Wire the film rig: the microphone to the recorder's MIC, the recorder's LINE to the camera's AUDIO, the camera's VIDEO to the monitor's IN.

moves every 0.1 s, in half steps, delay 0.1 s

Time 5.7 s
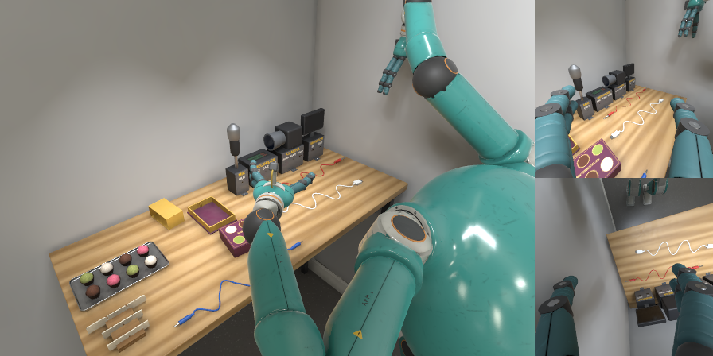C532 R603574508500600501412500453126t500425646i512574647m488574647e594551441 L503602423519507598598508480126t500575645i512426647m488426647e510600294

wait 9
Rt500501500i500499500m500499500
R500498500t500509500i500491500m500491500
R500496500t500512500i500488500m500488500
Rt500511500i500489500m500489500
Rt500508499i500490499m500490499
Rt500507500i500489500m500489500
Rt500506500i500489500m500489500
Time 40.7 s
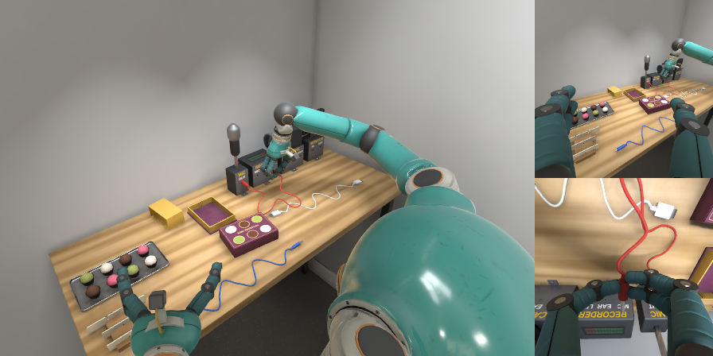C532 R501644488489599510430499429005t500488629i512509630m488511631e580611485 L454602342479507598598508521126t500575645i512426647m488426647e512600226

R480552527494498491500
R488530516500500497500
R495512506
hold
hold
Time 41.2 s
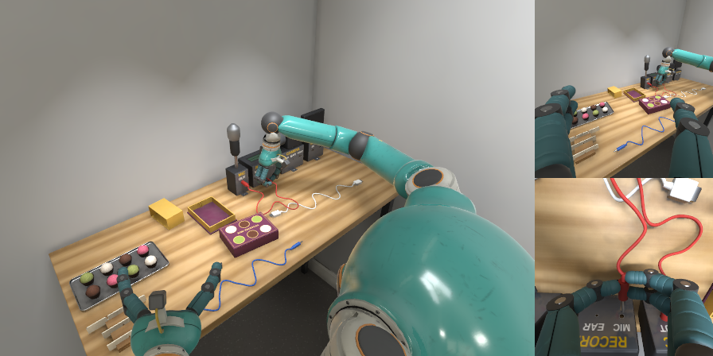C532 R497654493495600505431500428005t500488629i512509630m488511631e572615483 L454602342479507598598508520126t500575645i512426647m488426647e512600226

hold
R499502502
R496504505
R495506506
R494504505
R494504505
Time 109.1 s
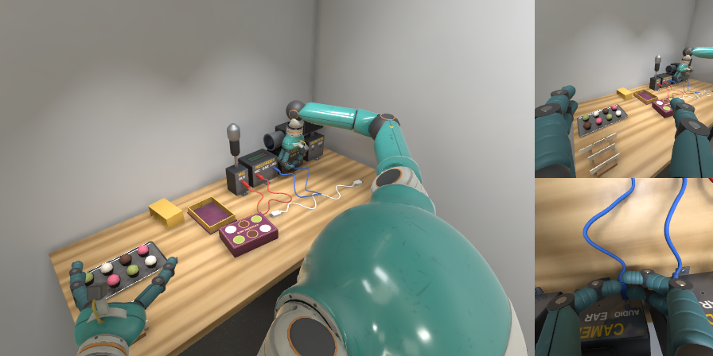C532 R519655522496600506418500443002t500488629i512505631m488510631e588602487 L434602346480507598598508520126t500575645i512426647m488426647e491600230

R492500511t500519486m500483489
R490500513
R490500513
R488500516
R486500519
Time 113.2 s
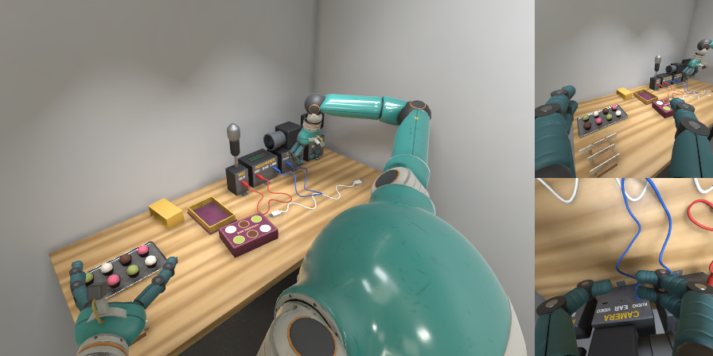C532 R533643511492598520411502454028t500477629i512522630m488523630e606589479 L434602346480507598598508520126t500575645i512426647m488426647e491600230

R570498480518552516500e559430425
R564500488511558518500e545448434
R559500495506560519500e532460444
R558500493498562519500e523468452
R555500494492562517500e519476462
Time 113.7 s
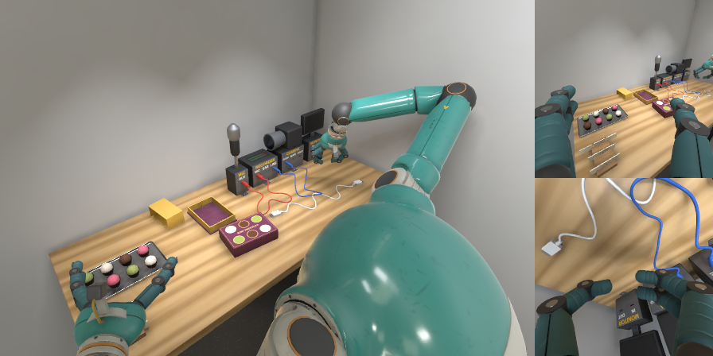C532 R553643508493592538401488511028t500477629i512522630m488523630e623569457 L434602346480507598598508520126t500575645i512426647m488426647e491600230

R554500495488562516500
R554500498483560512500
R557500498480560510500
R561504496476558505500
R565510497473554500500
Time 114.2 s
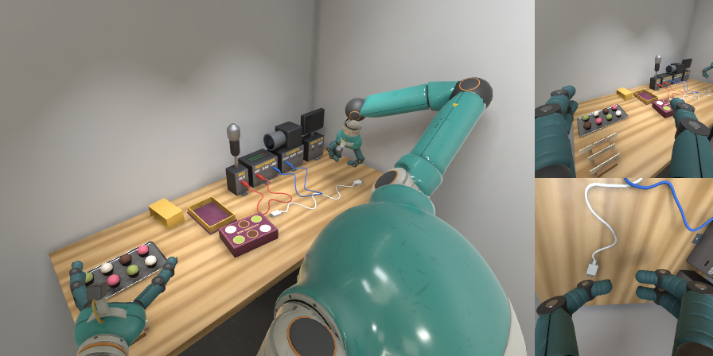C532 R567643506500596527422483560028t500477629i512522630m488523630e625566451 L434602346480507598598508520126t500575645i512426647m488426647e491600230

R564530495472548497500
R557550498476540495500
R537562498485526496500
R518564499494512498500
R506548499
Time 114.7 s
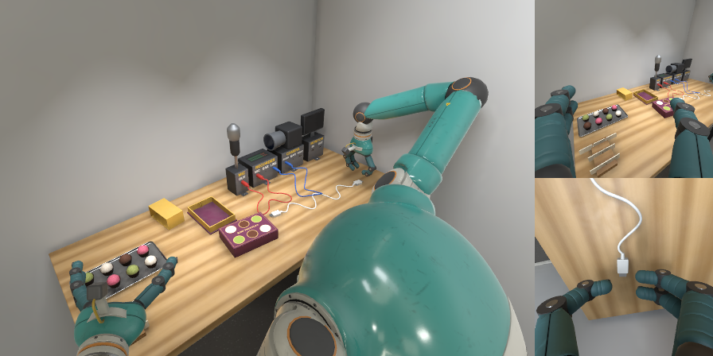C532 R581654505509599505449500586028t500477629i512522630m488523630e624566453 L434602346480507598598508520126t500575645i512426647m488426647e491600230

R501528498
hold
R500502500500500500500
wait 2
R498502499
R494506498500502500500
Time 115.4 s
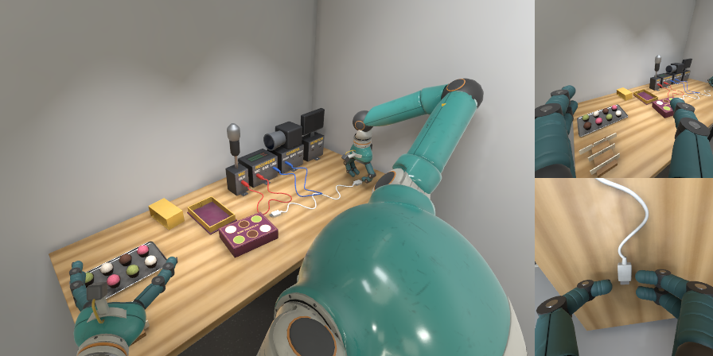C532 R581660505509599505449500586028t500477629i512522630m488523630e623567455 L434602346480507598598508520126t500575645i512426647m488426647e491600230

R492508497
R494508498500502500500
R497508498500504500500
R495508496
R495510496500502500500
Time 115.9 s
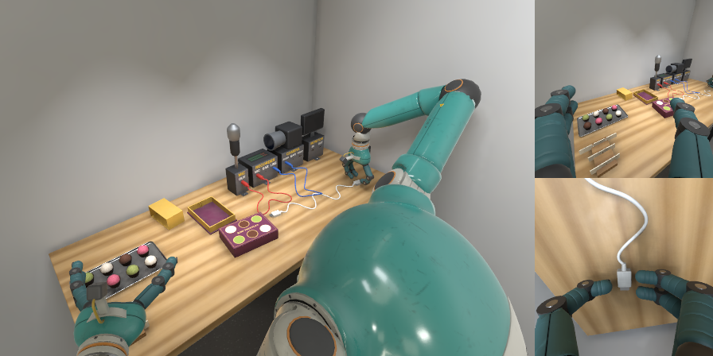C532 R580662504509599505451500587028t500477629i512522630m488523630e622568456 L434602346480507598598508520126t500575645i512426647m488426647e491600230

R496510499
R498510499
R500510500
R500510500
R499510502
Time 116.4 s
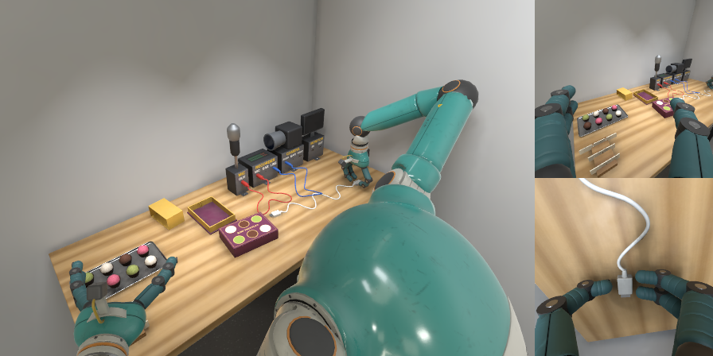C532 R579664504509599505452500588028t500477629i512522630m488523630e622569458 L434602346480507598598508520126t500575645i512426647m488426647e491600230

R500510500
R500510500
R500512500
R500500500i500500501
R501498498
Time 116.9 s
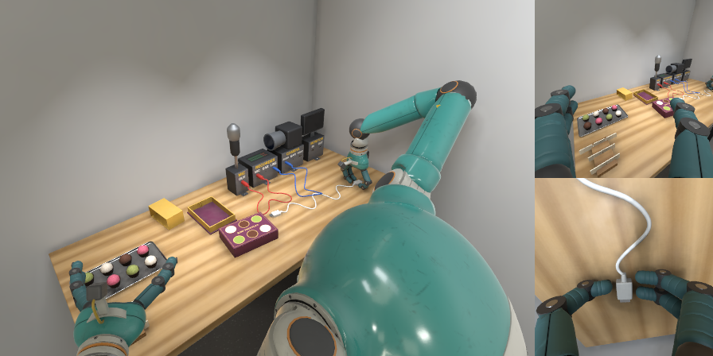C532 R579666504509599505452500588028t500477629i512522629m488523630e621570459 L434602346480507598598508520126t500575645i512426647m488426647e491600230

Ri500500502
hold
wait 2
Rt500504500i500496500m500496500
Rt500505500i500495500
Ri500495500m500496500
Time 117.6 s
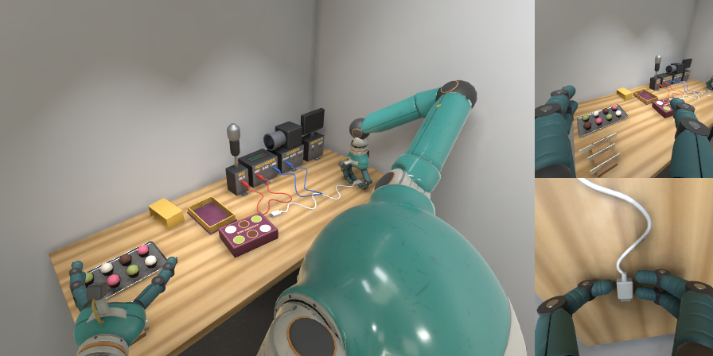C532 R579666504509599505452500588025t500478629i512521630m488521630e621569458 L434602346480507598598508520126t500575645i512426647m488426647e491600230

Rt500503500i500495500m500496500
Rt500502500i500495500m500496500
Rt500502500m500496500
Rt500498500i500496501m500498501
Rt500499499i500500501m500499500
